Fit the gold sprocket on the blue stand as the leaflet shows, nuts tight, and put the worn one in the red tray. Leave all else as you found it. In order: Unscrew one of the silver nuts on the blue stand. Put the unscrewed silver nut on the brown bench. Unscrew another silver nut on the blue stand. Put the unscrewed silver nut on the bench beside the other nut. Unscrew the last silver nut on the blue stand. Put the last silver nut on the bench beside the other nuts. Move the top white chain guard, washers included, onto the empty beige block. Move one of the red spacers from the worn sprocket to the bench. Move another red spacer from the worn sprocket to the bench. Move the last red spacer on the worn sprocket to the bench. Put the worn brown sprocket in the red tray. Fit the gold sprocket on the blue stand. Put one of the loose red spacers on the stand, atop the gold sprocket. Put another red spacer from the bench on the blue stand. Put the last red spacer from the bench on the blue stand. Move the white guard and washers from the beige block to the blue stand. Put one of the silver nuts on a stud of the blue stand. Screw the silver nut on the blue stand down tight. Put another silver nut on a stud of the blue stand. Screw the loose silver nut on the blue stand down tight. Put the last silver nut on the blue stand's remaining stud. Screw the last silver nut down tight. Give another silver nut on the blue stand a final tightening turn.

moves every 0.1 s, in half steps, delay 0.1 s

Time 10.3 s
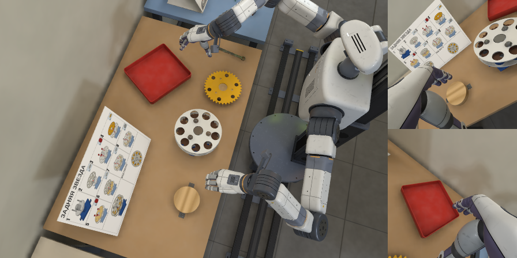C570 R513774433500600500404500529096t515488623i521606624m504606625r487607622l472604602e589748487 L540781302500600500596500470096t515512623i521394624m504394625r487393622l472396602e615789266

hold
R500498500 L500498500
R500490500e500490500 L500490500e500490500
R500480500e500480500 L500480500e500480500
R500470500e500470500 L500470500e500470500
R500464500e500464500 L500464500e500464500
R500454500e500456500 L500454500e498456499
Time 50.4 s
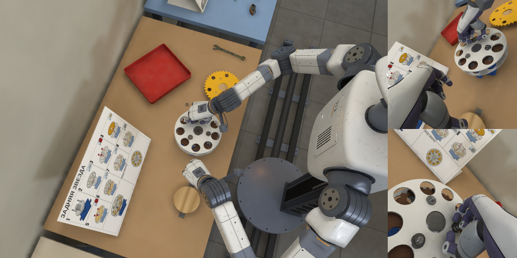C570 R514808367500600500400500501009t518530606i518564608m507544574r490540566l479539560e601773421 L516786308500600501553500415049t515496624i515410626m506456574r490460566l479461560e562753214

R488498558
R524502552
R544504532t494499501
R536502492t490499500
R511500448t498500500
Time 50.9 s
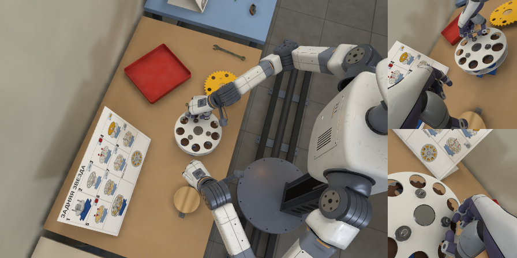C570 R518808374500600500400500501009t518530606i518564608m507544574r490540566l479539560e605771427 L516785308500600501553500415049t515496624i515410626m506456574r490460566l479461560e563753214

R476500448
R456500457
R463502510
R489498552
R526500554e531490541
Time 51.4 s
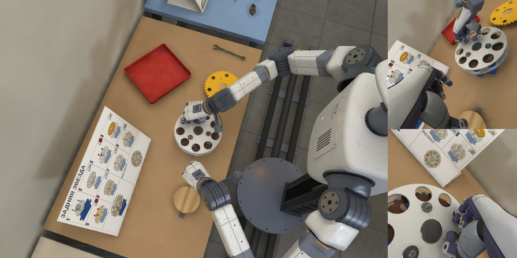C570 R512808369500600500400500501009t520530606i518564608m507544574r490540566l479539560e600772421 L516786307500600501553501415049t515496624i515410626m506456574r490460566l479461560e563753214

R546504536e537496535
R537504497t490498500
R513502449
R475498449
R457500459
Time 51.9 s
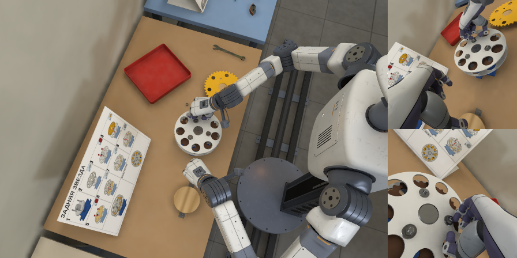C570 R517808371500600500400500502011t517530606i517568609m507544574r490540566l479539560e605772425 L516785309500600500553500415049t515496624i515410626m506456574r490460566l479461560e562753214

R464498516t501500500
R490498555
R525500555
R543504534t494501500
R535504482t494502499
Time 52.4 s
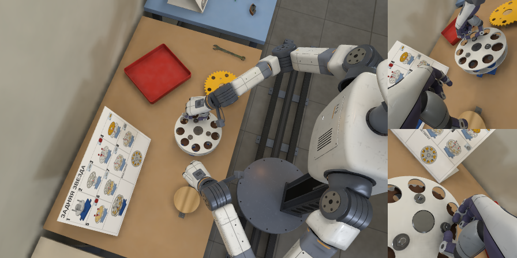C570 R516808375500600500400500501010t519529607i518564608m507544574r490540566l479539560e605771426 L516785308500600501553500415049t515496624i515410626m506456574r490460566l479461560e563753214

R511500444t499501500
R476498448
R459500463t501500500
R463500522e481484507
R489500556
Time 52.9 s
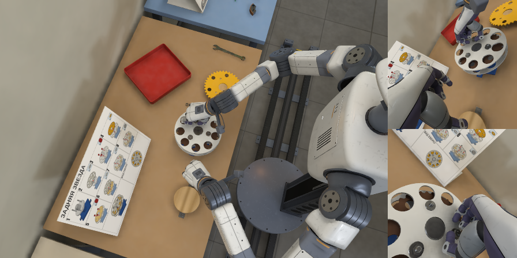C570 R513808367500600501400500501009t518530606i518564608m507544574r490540566l479539560e601773421 L516786308500600501553500415049t515496624i515410626m506456574r490460566l479461560e563753214

R524500552
R544504532
R535504489t492501500
R512502446t498500500
R476498448
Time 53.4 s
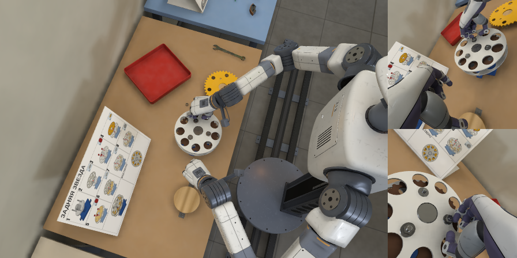C570 R518808373500600501400500502009t517530607i517565608m507544574r490540566l479539560e606772426 L516785309500600500553500415049t515496624i515410626m506456574r490460566l479461560e562753214

R459500460
R462500519
R490500555
R526500554
R544504535e537498535
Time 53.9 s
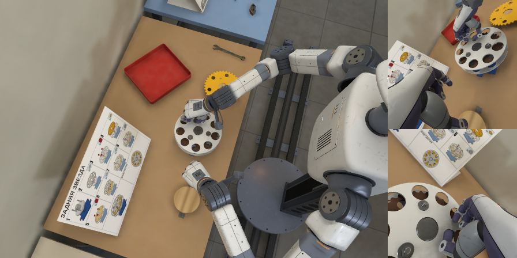C570 R513807371500600500400500500011t525528607i518564608m507544574r490540566l479539560e601771423 L516785307500600501553501415049t515496624i515410626m506456574r490460566l479461560e563753214

R534504483t495501499
R509502444t499500500
R476498448
R459500468t501500500
R465498523
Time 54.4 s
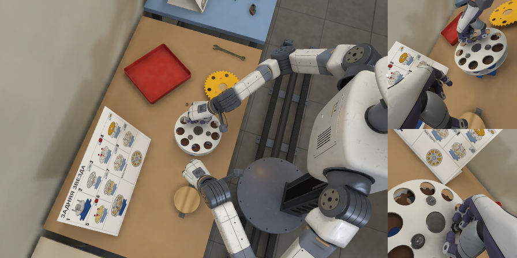C570 R514808367500600500400500501009t517529607i518564608m507544574r490540566l479539560e601772421 L516785308500600501553500415049t515496624i515410626m506456574r490460566l479461560e562753214

R490500557
R524500552
R544504532
R536504480t495502499
R510500445e487510475
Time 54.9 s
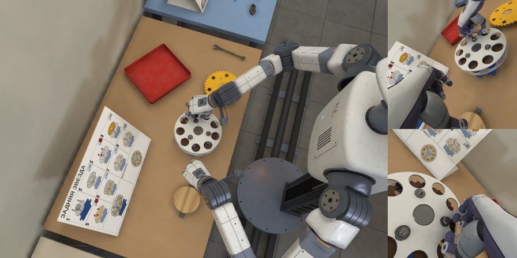C570 R518808375500600500400500501010t518529607i518564608m507544574r490540566l479539560e605771426 L516785309500600500553500415049t515496624i515410626m506456574r490460566l479461560e562753214

R475498449
R459500468t501500500
R465498523t501500500
R489500556
R510500553
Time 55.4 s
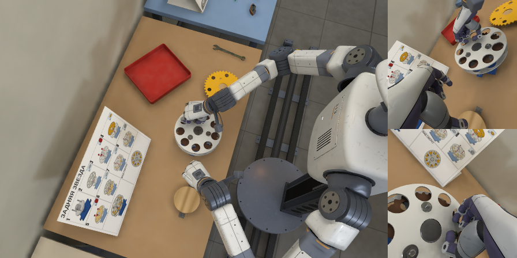C570 R512807369500600500400500500010t521529606i518564608m507544574r490540566l479539560e600771422 L516785307500600501553501415049t515496624i515410626m506456574r490460566l479461560e562753214

R518504535
R511504505
R504504474t498501500
R502500473t499500500
R502498485
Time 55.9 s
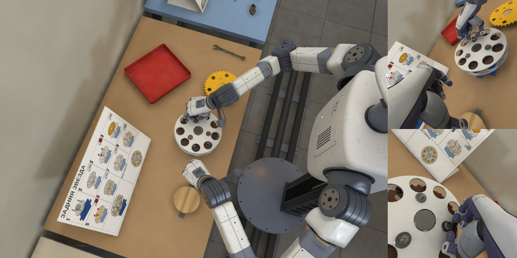C570 R515808372500600500400500501009t518530606i518564608m507544574r490540566l479539560e603771425 L516785309500600500553500415049t515496624i515410626m506456574r490460566l479461560e562753214

hold
hold
hold
hold
R501504498500530500500
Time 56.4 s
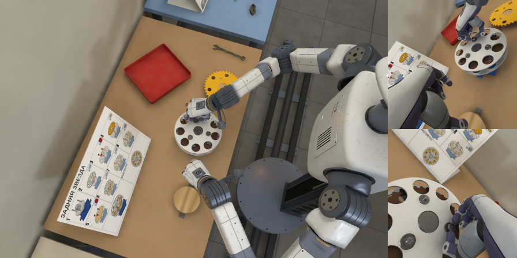C570 R515808371500600500400500501009t517530606i518564608m507544574r490540566l479539560e603772424 L516785308500600500553500415049t515496624i515410626m506456574r490460566l479461560e562753214

R500506500500556500500t500505500i500495500
R501506498500546500500
Ri500495500
Rt500501500i500495500
Rt500497500i500499500
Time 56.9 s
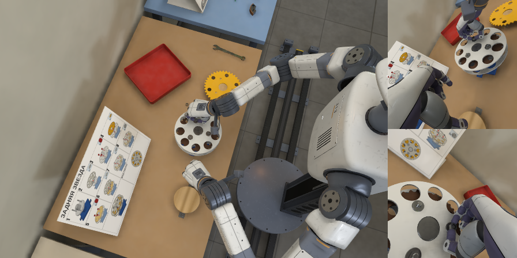C570 R515809371500600500404500528003t517534607i518559608m507544574r490540566l479539560e602776417 L516785308500600501553500415049t515496624i515410626m506456574r490460566l479461560e562753214

Rt500500498i500498498l500500499
Rt501503498i501496497m500500497r500500497l500500497
Rt501505498i501495497l501500497
R500500500500494500500m500500497r500500497
R500500500500466500500t500505498i501494498m500500497r500500497l501501498e504480535
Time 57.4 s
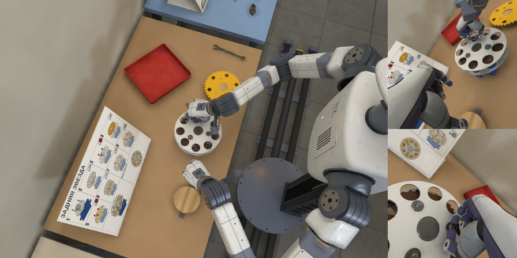C570 R515809371500600500404500526002t518534605i518558607m507544571r490540563l479539557e602775417 L516785308500600501553500415049t515496624i515410626m506456574r490460566l479461560e562753214

R498498499500434500500m500500497l501501498
R498500499500416500500t500505498m500500497r500500497l500500498
R498500499497412501500i501494497m500500497r500500497l500500498
R498500499497410501500m500500497l500500498
R498500499498410499500
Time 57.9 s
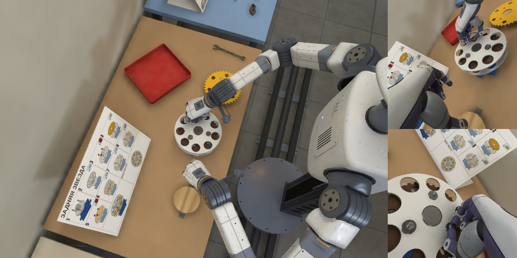C570 R514809371500600500406500466001t518534606i518557608m507544566r490540559l479540554e602767429 L516785308500600500553500415049t515496624i515410626m506456574r490460566l479461560e563753214

R498500499500412500500m500500497r500501498l500501498
R498500499498412499500
R498500499498412499500
R499500497498412499500m500501499r499502499l500501499
R499500497498410499500
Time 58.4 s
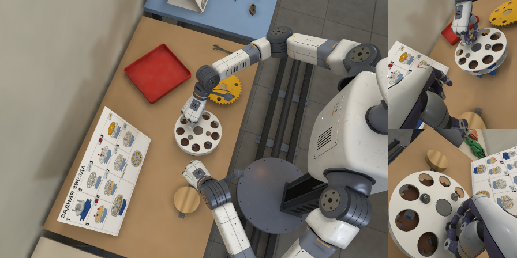C570 R514809371500600501457501410001t517534606i518557608m507544563r490541557l478541551e594757433 L516785308500600500553500415049t515496624i515410626m506456574r490460566l479461560e563753214

R499500497498410499500
R501500498498410499500
R501498498500418500500
R501496498500446500500
R500496500
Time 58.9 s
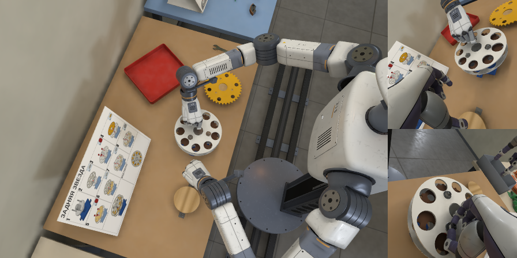C570 R514808370499600500530500405002t517534606i518557608m507545563r490542556l478542551e579752421 L516785308500600500553500415049t515496624i515410626m506456574r490460566l479461560e562753214

R502496501
R500496500
hold
hold
hold
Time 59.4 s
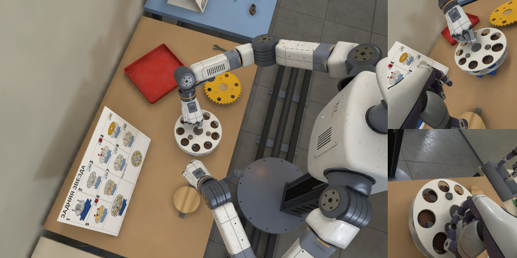C570 R514808370500600500534500406002t517534606i518557608m507545563r490542556l478542551e577751419 L516785308500600501553500415049t515496624i515410626m506456574r490460566l479461560e563753214

R500492500
R502482501
R501468506500502500500
R501462510500512500500
R500472523500544500500
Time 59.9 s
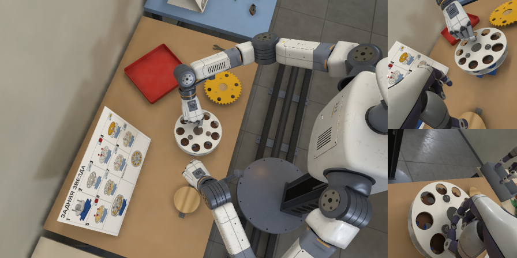C570 R514803370500600500533500406002t517534606i518557608m507545563r490542556l478542551e577750421 L516785308500600501553500415049t515496624i515410626m506456574r490460566l479461560e563753214

R503488537500576500500e562510571
R505498548498594499500
R505498548498598499500
R504500547500598500500
R503500544500598500500
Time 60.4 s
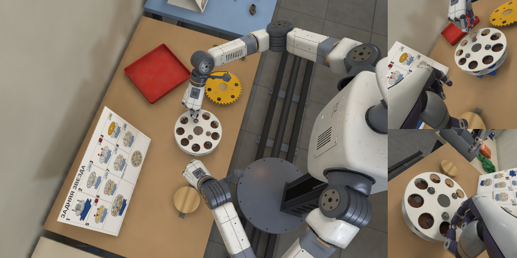C570 R515800381501600500464500407002t517534606i518557608m507545563r490542556l478542551e592751436 L516785308500600501553500415049t515496624i515410626m506456574r490460566l479461560e562753214

R501500543499598502500
R503500544499598502500
R503506544500596500500
R502514542500594500500
R502524539500578500500
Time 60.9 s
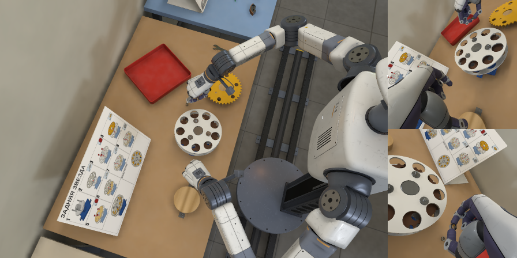C570 R516801392500600500406500467002t517534606i518557608m507545563r490542556l478542551e608754445 L516785308500600501553500415049t515496624i515410626m506456574r490460566l479461560e562753214

R501538533500556500500
R500564526501532498500
R502588515
R501604506
R502604501
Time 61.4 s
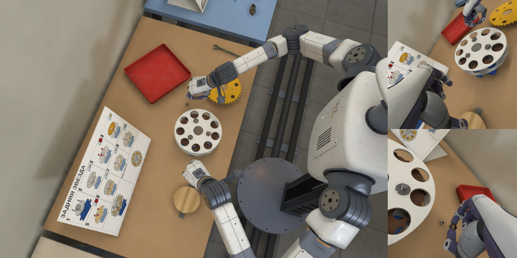C570 R516816399500600499400500501002t517534606i518557608m507545563r490542556l478542551e612762441 L516785308500600500553500415049t515496624i515410626m506456574r490460566l479461560e562753214

R500588500
R500568500
R500548500e500510488
R500532500t501504499i501495498r500501500
R500514500t500501499i500498499
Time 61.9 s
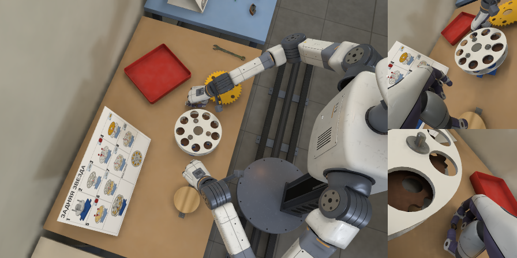C570 R516835399501600500400501501002t517534606i518557608m507545563r490542556l478542551e613768435 L516785308500600500553500415049t515496624i515410626m506456574r490460566l479461560e562753214

Rt500499500i500501500r500499500
Rt500496501i500503500r500499500
Rt500495501i500504499
hold
Rt500499499i499503500m500499504r500499502l500499501
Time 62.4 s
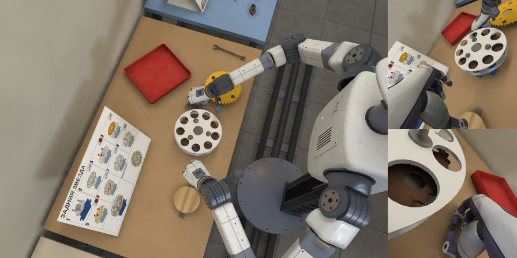C570 R516836399500600500400500501008t518530607i518561607m507545563r490542556l478542551e613769434 L516785308500600501553500415049t515496624i515410626m506456574r490460566l479461560e562753214

Rm500499506r500499506l501498505
Rt500501500m500500506l500499504
Ri500501500m499500506l500499503
Rm499500505r500500502l500500502
Rm500499504r500500502
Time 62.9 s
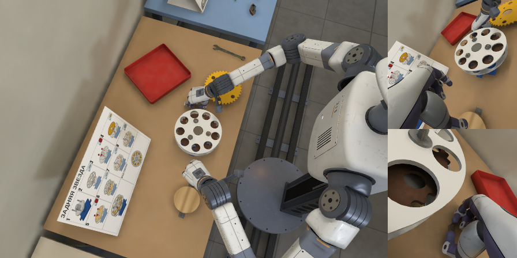C570 R516836399500600500400500501009t518530606i518564608m506544571r490541562l478540555e613769434 L516785308500600501553500415049t515496624i515410626m506456574r490460566l479461560e563753214

Rm500500502r500500502l501500502
Rm500500502r500500502
R500488500m500500501r500500502l500500502
R500468500
R499440502l500500501
R499416502
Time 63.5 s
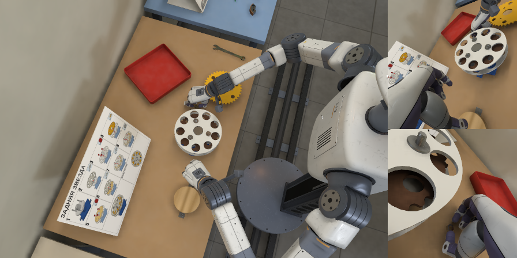C570 R516833399500600500400500501009t518530607i518564608m506543574r490541565l478540559e613768435 L516785308500600501553500415049t515496624i515410626m506456574r490460566l479461560e563753214

R500398500
R502392497l501499501
R504396482e485468521
R512414454e479480508
R520440423
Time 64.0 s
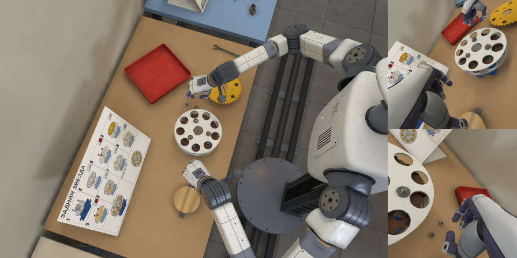C570 R516808398500600500400500501009t518530607i518564608m506543574r490541566l479539560e612761441 L516785308500600501553500415049t515496624i515410626m506456574r490460566l479461560e563753214

R525472403
R528492395
R530500391
R529502396
R528506397
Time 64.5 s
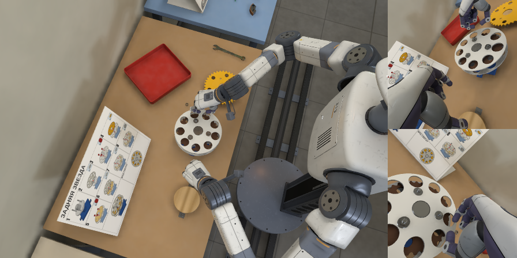C570 R523800374500600500400500501009t518530607i518564608m506543574r490541566l479539560e605765433 L516785308500600500553500415049t515496624i515410626m506456574r490460566l479461560e562753214

R521514421
R512528454e494516472
R506530483
R502518497
hold
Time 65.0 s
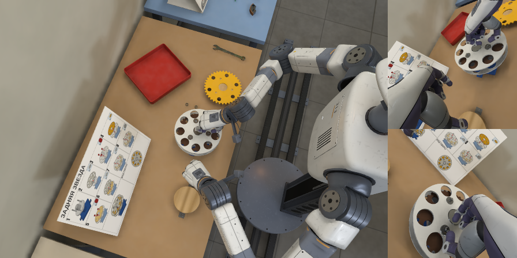C570 R527805357500600500400500501009t518530607i518564608m506543574r490541566l479539560e601771423 L516785308500600501553500415049t515496624i515410626m506456574r490460566l479461560e562753214

hold
hold
R501510498
R503520502499500502500
R515518514
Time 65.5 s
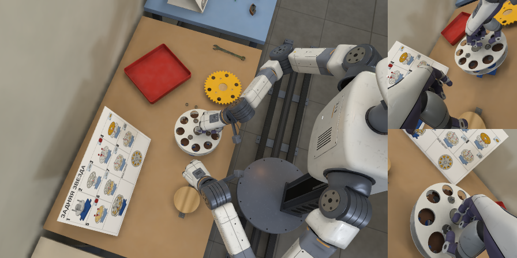C570 R527806357500600500400500501009t518530607i518564608m506543574r490541566l479539560e602771423 L516785308500600501553500415049t515496624i515410626m506456574r490460566l479461560e563753214

R523508524
R519500493
R504500455
R478500449
R460502459
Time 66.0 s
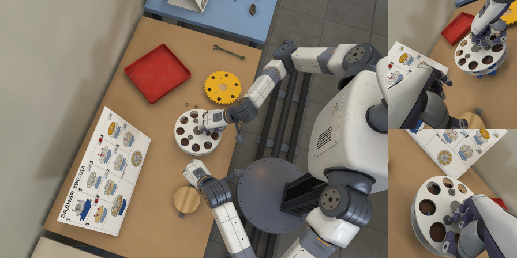C570 R530808356499600499400499502010t518530607i517568609m506543574r490541566l479539560e603774421 L516785309500600500553500415049t515496624i515410626m506456574r490460566l479461560e562753214

R463500517
R490498555e511480540
R526500554
R543502534t494499500
R534502491t490500499
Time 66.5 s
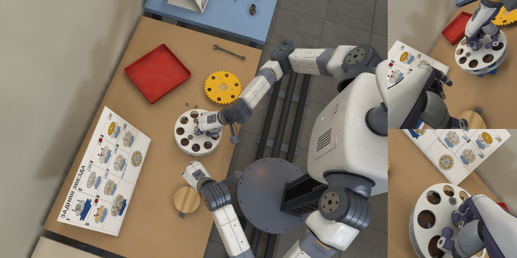C570 R528808360500600500400500501009t522530607i518564608m506543574r490541566l479539560e605772426 L516785308500600501553501415049t515496624i515410626m506456574r490460566l479461560e562753214

R511500448t498500499
R478500449
R461500460
R463500517
R490498555
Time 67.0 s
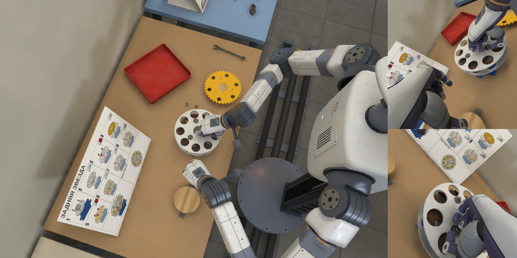C570 R527808353500600500400500501009t517530606i518565608m506543574r490541566l479539560e601773420 L516786308500600500553500415049t515496624i515410626m506456574r490460566l479461560e562753214

R524500552e529488544
R544502532t494499500
R535502486t493501500
R510502445t498500500
R476500448
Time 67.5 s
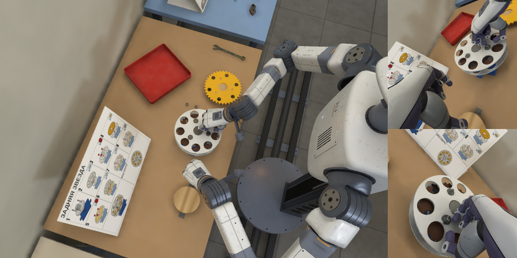C570 R531808360500600499400500501009t518530606i518565608m506543574r490541566l479539560e606772425 L516785309500600500553500415049t515496624i515410626m506456574r490460566l479461560e562753214

R460500461
R466500521
R491498556t501500500
R524500552
R541502532e530496531
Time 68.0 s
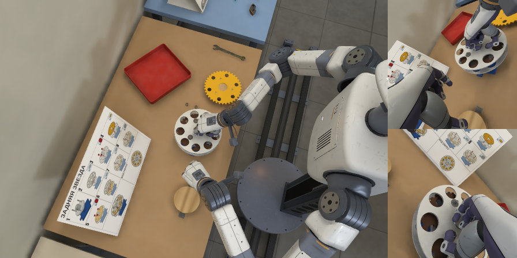C570 R525808356500600499400500500009t524530606i518564608m506543574r490541566l479539560e602772422 L516786307500600501553501415049t515496624i515410626m506456574r490460566l479461560e563753214

R533502485t493501499e508504498
R510500445t498500500e482512465
R478500449
R461502469
R465500523
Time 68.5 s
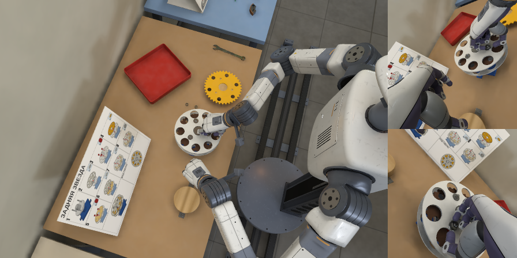C570 R529808354500600499400500501009t517530606i517566608m506543574r490541566l479539560e602773421 L516785309500600500553500415049t515496624i515410626m506456574r490460566l479461560e562753214

R490498557
R524500552
R541502532t494500500
R535502482t494501499
R510500445t499500499
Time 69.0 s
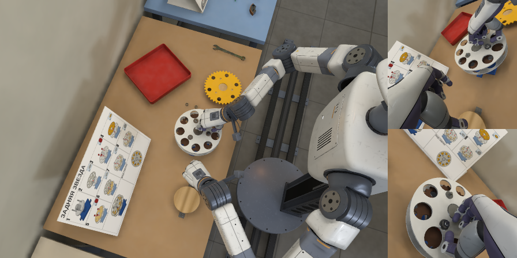C570 R530808360500600499400500501009t518530607i518564608m506543574r490541566l479539560e606773425 L516785309500600500553500415049t515496624i515410626m506456574r490460566l479461560e562753214

R478500449e464504463
R461502469
R464500525
R490498557
R524500552
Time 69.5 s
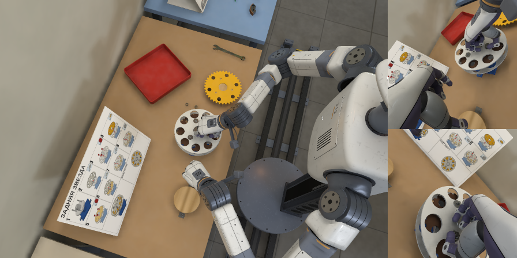C570 R525808355500600499400500500010t521529606i518564608m506543574r490541566l479539560e602772422 L516786307500600501553501415049t515496624i515410626m506456574r490460566l479461560e563753214

R542502531t495501500
R534502479t495502500
R509500444t499501500
R478500449
R461500469
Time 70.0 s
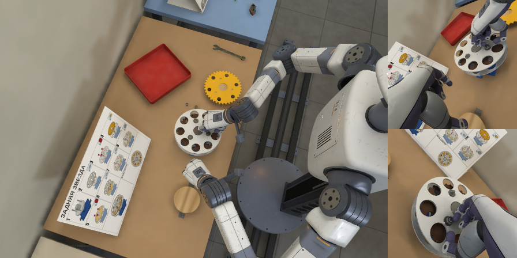C570 R530808358499600500400499502011t517530606i517568609m506543574r490541566l479539560e605773423 L516785309500600500553500415049t515496624i515410626m506456574r490460566l479461560e562753214

R465498526e487484513
R490498557e511480540
R524502552500500500500
R542504531t494500500
R533502485t493500500
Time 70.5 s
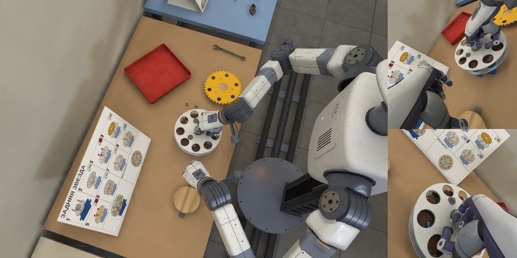C570 R527807359500600500400500501009t523529607i518564608m506543574r490541566l479539560e603772424 L516785308500600501553501415049t515496624i515410626m506456574r490460566l479461560e563753214

R509500447t498500500
R478500449
R461502464t501500500
R466500521
R489498556
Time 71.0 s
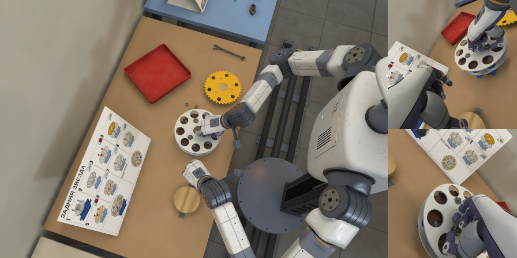C570 R526808353500600500400500501009t517530606i518565608m506543574r490541566l479539560e601774419 L516785308500600501553500415049t515496624i515410626m506456574r490460566l479461560e562753214

R524500552e529488544
R542504531
R534504483t494501499
R510502445
R478498449t499500500
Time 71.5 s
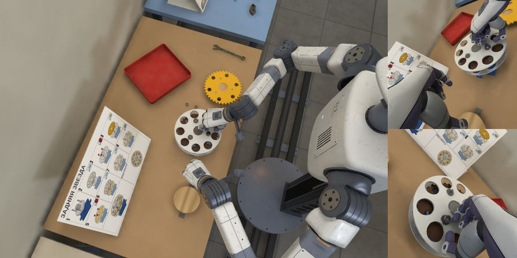C570 R531808360500600500400500501009t518530606i518564608m506543574r490541566l479539560e606773425 L516785309500600500553500415049t515496624i515410626m506456574r490460566l479461560e562753214

R463500465
R465500523
R486500557t501500500
R510500553
R518504535
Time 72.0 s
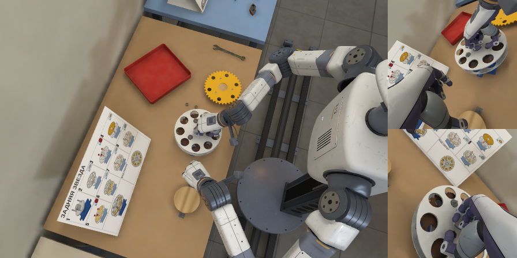C570 R525807357500600499400500500010t526528607i518564608m506543574r490541566l479539560e603772423 L516785307500600501553501415049t515496624i515410626m506456574r490460566l479461560e563753214

R511504502t493502499e506498506
R504502474
R501498472
hold
hold
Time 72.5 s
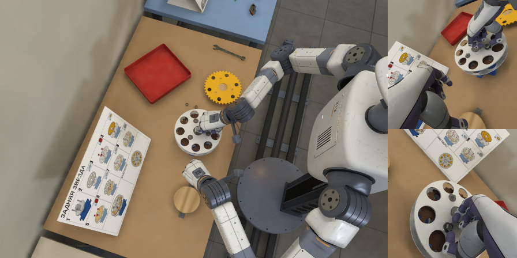C570 R527807357500600500400500501009t517530606i518564608m506543574r490541566l479539560e603772423 L516785308500600500553500415049t515496624i515410626m506456574r490460566l479461560e562753214

hold
hold
hold
R513500513
R526502523
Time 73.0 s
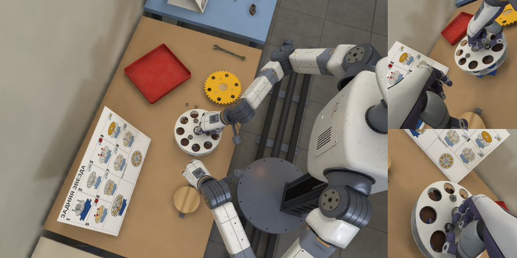C570 R528807357500600500400500501009t517530606i518564608m506543574r490541566l479539560e603772423 L516785308500600500553500415049t515496624i515410626m506456574r490460566l479461560e563753214

R522502495
R506502457
R477500450
R459502468501498498500i501495499
R464498520
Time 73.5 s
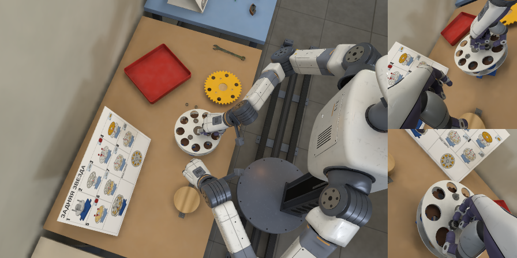C570 R528808354500600500400500501010t517530606i518565608m506543574r490541566l479539560e601774419 L516785309500600500553500415049t515496624i515410626m506456574r490460566l479461560e563753214

R487498555e511482540
R511500554
R517504534t495503499
R514504490
R506502468t500501500
